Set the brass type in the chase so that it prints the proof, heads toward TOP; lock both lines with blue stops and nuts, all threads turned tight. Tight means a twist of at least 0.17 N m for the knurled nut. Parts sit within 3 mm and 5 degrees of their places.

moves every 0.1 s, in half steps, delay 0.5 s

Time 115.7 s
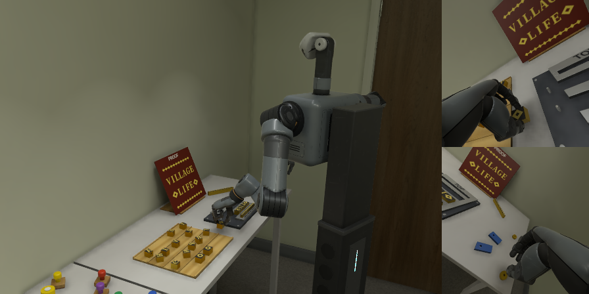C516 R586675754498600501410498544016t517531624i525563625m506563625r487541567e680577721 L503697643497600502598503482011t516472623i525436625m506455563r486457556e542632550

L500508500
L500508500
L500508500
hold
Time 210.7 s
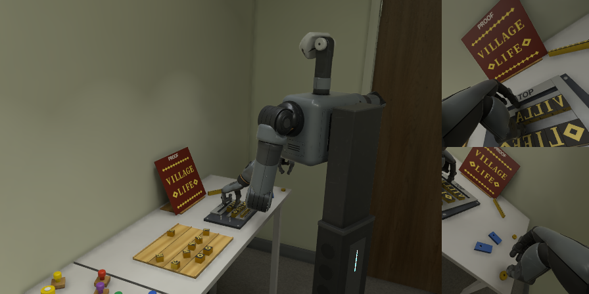C516 R586675754498600501410498544016t517531624i525563625m506563625r487541567e680577721 L513695687497600502598503479019t517479623i525432625m506455564r486457557e535646591

L463496414500564500500m500499503r500501504e428382390
L463496414500564500500e427364410
L463496414500564500500m500500501e428350434
L463498414500564500500e433346462
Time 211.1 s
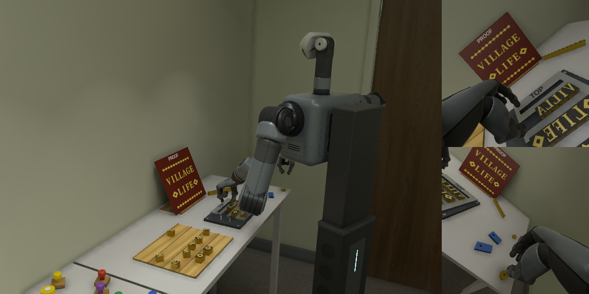C516 R586675754498600501410498544016t517531624i525563625m506563625r487541567e680577721 L507687675498600503585504448021t517480623i526429625m506457570r487458561e525639570

L461498415500564500500e437350491
L461498415501564498500
L461500415501564498500
L459498416500564500500
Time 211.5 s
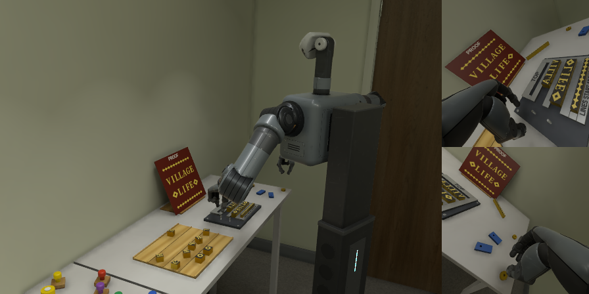C516 R586675754498600501410498544016t517531624i525563625m506563625r487541567e680577721 L499686656499600504551503414020t517479623i526428625m506456574r487460566e509615547

L457498414500564500500
L457498412500562500500
L459500408497564500500
L462500408497566500500
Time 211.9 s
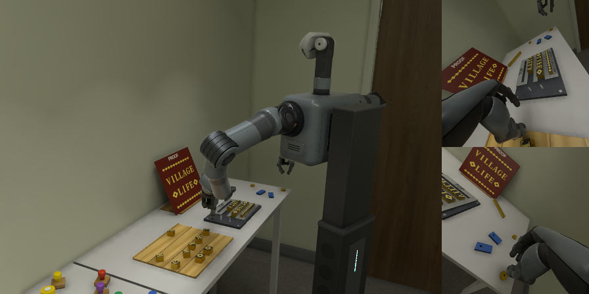C516 R586675754498600501410498544016t517531624i525563625m506563625r487541567e680577721 L492685637502600504505504400020t517479623i526428625m506456575r487460566e496583543

L462500408497566500500
L462502411497564500500
L463502414497564500500
L463502414497564500500
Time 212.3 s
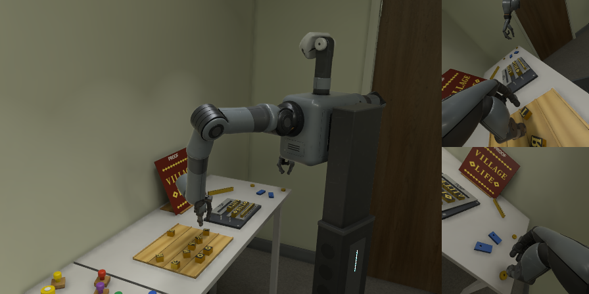C516 R586675754498600501410498544016t517531624i525563625m506563625r487541567e680577721 L483684619503600504459505409020t517479623i526428625m506456575r487460566e489567550

L461502413497566500500
L464504412497566500500
L464506418497562500500
L466510425497558500500
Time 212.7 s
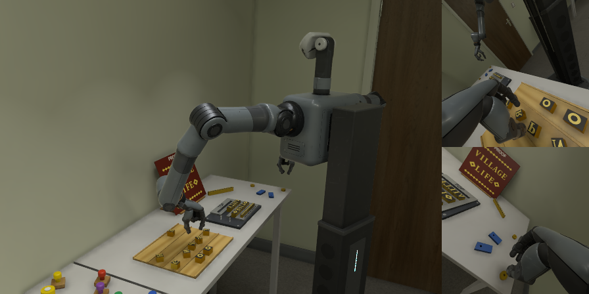C516 R586675754498600501410498544016t517531624i525563625m506563625r487541567e680577721 L475684599504600502421504438020t517479623i526428625m506456575r487460566e488567551

L475518445496542502500
L486524467496526502500
L493520486
hold
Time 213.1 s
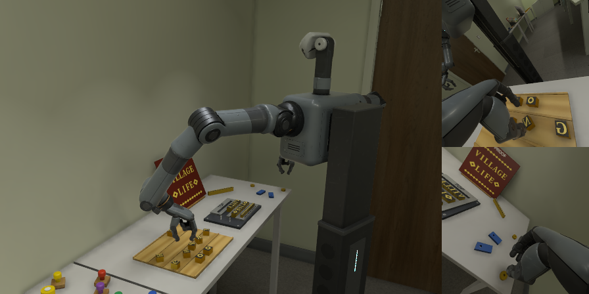C516 R586675754498600501410498544016t517531624i525563625m506563625r487541567e680577721 L468683580505600500402505482020t517479623i526428625m506456575r487460566e487571553

L500504500
hold
hold
hold
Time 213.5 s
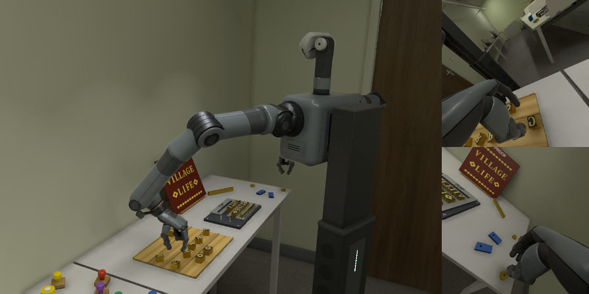C516 R586675754498600501410498544016t517531624i525563625m506563625r487541567e680577721 L462686568505600497401505513020t517479623i526428625m506456575r487460566e486574554

L502516501500502500500
L503534500
L504542498501502498500
L501542498
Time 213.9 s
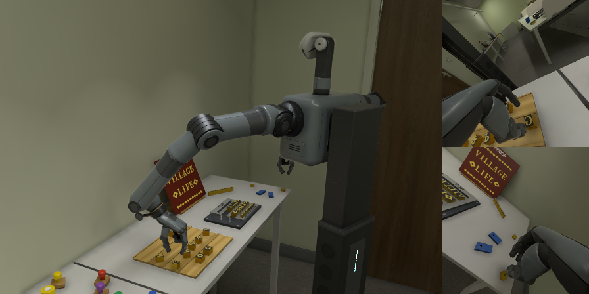C516 R586675754498600501410498544016t517531624i525563625m506563625r487541567e680577721 L462687568505600497401505514020t517479623i526428625m506456575r487460566e486576554

L501536498502502501500
L502524501
L502510501
L500502500
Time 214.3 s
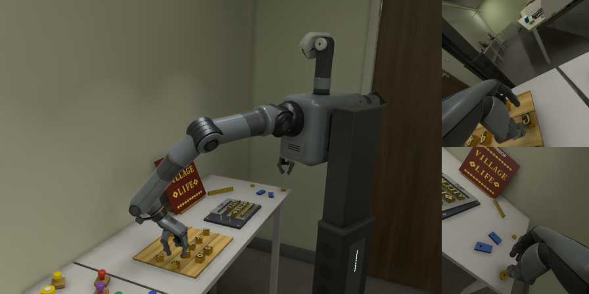C516 R586675754498600501410498544016t517531624i525563625m506563625r487541567e680577721 L462691568505600497401505515020t517479623i526428625m506456575r487460566e486579555

hold
Lt500495500i499505500
hold
Li499505500
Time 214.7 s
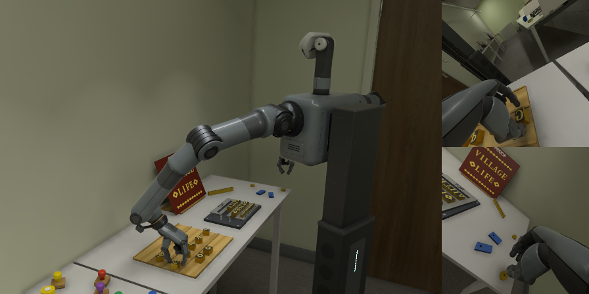C516 R586675754498600501410498544016t517531624i525563625m506563625r487541567e680577721 L463698568505600498402505517020t517479623i526428625m506456575r487460566e486585556

Lt500496500i499505500
Lt500496500i499505500
Lt500501500i499506500
Lt501498499i500504499
Lt501493498i499507497m500500498r500500498
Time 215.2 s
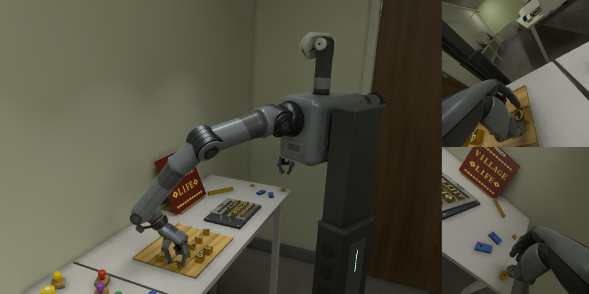C516 R586675754498600501410498544016t517531624i525563625m506563625r487541567e680577721 L463698568505600497401505517016t517476623i525432625m506456575r487460566e486585556

Lt501488497i499508496m500500497r500500497
hold
Li499509498m500500497r500500497
Li499509498m500500497r500500497
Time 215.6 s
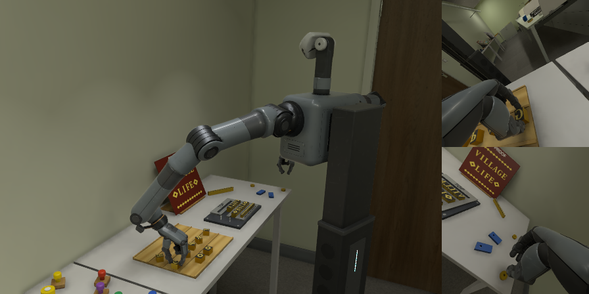C516 R586675754498600501410498544016t517531624i525563625m506563625r487541567e680577721 L463698568505600497401505516012t516474624i525435626m506456575r487460566e486585556

Lm500500497
Lt503490498m500500497r500500497
hold
L500492500m500500497r500499497
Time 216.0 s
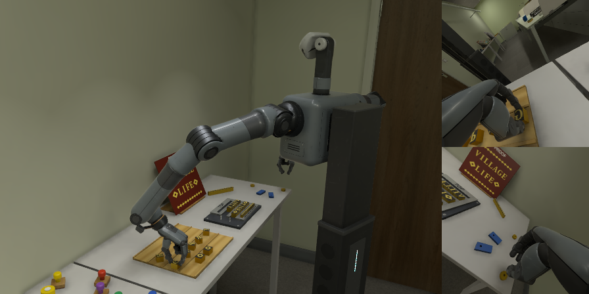C516 R586675754498600501410498544016t517531624i525563625m506563625r487541567e680577721 L463698568505600497401505516011t516473623i525437624m506456572r487460564e486585556

L500478500
L503460505500492500500i499510497m500500497r500499498
L508442515500476500500
L516442534500460500500
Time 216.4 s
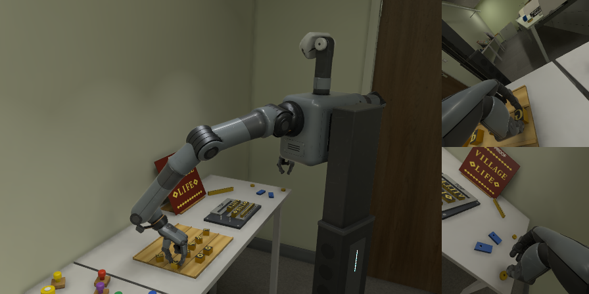C516 R586675754498600501410498544016t517531624i525563625m506563625r487541567e680577721 L463698568505600497401505516010t516473623i525436625m506456569r487459561e486585556

L525460560502444501500m500499498r500499499
L534480578502436501500
L534492584502434501500
L535498586502434501500
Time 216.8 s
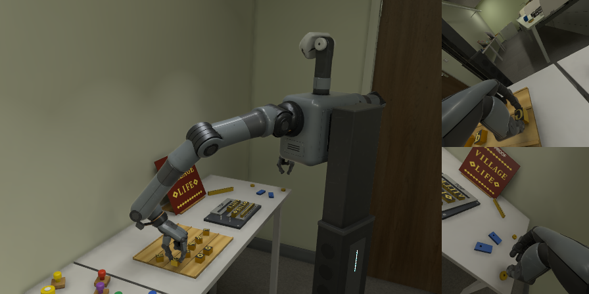C516 R586675754498600501410498544016t517531624i525563625m506563625r487541567e680577721 L463694568505600497401505514010t516473623i525436625m506456566r487458558e486581555

L536500588502434501500
L537500586502434501500
L537500586500432503500
L536500588500432503500
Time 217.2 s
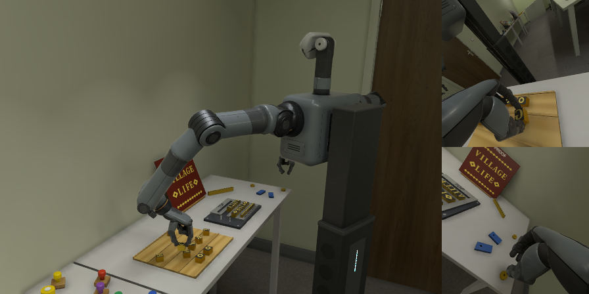C516 R586675754498600501410498544016t517531624i525563625m506563625r487541567e680577721 L468685580504600499403503477011t516473623i525436625m506455563r486458557e488571552

L535500586500434503500
L536500585500434503500
L536500585499436502500
L538502582497438500500
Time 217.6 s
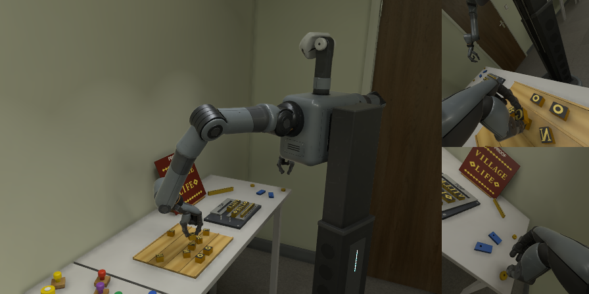C516 R586675754498600501410498544016t517531624i525563625m506563625r487541567e680577721 L475685598502600500425502434011t516473623i525436625m506455563r486457556e489567551

L537502583497436500500
L533500582499434502500
L531498584497432503500
L533498585497432503500
